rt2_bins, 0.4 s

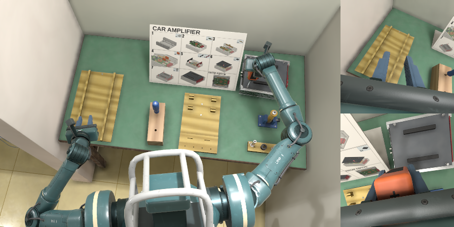R 618 -445 208, 36 -9 -93, -25 -97 0, 42. L 452 288 283, 82 -1 -58, -1 -100 0, 30. Base. Camera -43 -7 1539, 35 -3 -93, -13 -99 -2

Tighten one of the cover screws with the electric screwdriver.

0 128 128 128 128 128 128 181 128 128 128 128 128 128 186 128 128 128
